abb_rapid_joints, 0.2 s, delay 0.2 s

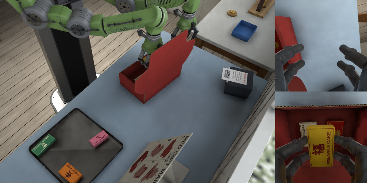R joints -49 30 36 42 127 138 77, 440 221 124, -1 -1 -100, -16 99 -1, 45, tips 18 -31 146, 18 31 146, -18 31 146, -18 -30 147. L joints 36 -15 73 57 115 154 -11, 415 440 127, 0 0 -100, 0 100 0, 68, tips 19 42 147, 18 -41 147, -18 -42 147, -18 42 147. Torso joints 697. Base. Camera 1072 -293 976, -49 34 -80, 56 83 1
T_ROB_R: MoveAbsJ [-49.4,29.6,35.9,42.0,127.0,138.4,77.2], vmax, fine, tool0;
T_ROB_R: g_MoveTo 45.2;
T_ROB_R: Set_thumb [18.5,-30.5,146.3];
T_ROB_R: Set_index [18.4,30.6,146.4];
T_ROB_R: Set_middle [-18.4,30.6,146.3];
T_ROB_R: Set_ring [-18.4,-30.5,146.6];
T_ROB_L: MoveAbsJ [35.8,-15.0,73.1,57.1,114.8,153.7,-10.7], vmax, fine, tool0;
T_ROB_L: g_MoveTo 67.8;
T_ROB_L: Set_thumb [18.6,42.5,146.5];
T_ROB_L: Set_index [18.4,-41.4,146.5];
T_ROB_L: Set_middle [-18.4,-41.7,146.6];
T_ROB_L: Set_ring [-18.4,42.2,146.6];
Set_torso [697.1];
Set_base [0.0,0.0,0.0];

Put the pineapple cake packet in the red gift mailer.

T_ROB_R: MoveAbsJ [-52.3,43.8,13.8,37.4,141.2,116.3,94.2], vmax, fine, tool0;
T_ROB_R: g_MoveTo 30.2;
T_ROB_R: Set_thumb [18.5,-21.3,143.7];
T_ROB_R: Set_index [18.4,17.7,143.4];
T_ROB_R: Set_middle [-18.4,17.6,143.3];
T_ROB_R: Set_ring [-18.4,-16.5,143.1];
T_ROB_L: MoveAbsJ [35.7,-15.2,73.4,57.0,114.7,153.9,-10.8], vmax, fine, tool0;
T_ROB_L: g_MoveTo 68.0;
T_ROB_L: Set_thumb [18.6,42.6,146.5];
T_ROB_L: Set_index [18.4,-41.7,146.5];
T_ROB_L: Set_middle [-18.4,-42.1,146.6];
T_ROB_L: Set_ring [-18.4,42.7,146.5];
Set_base [0.0,-0.1,0.0];
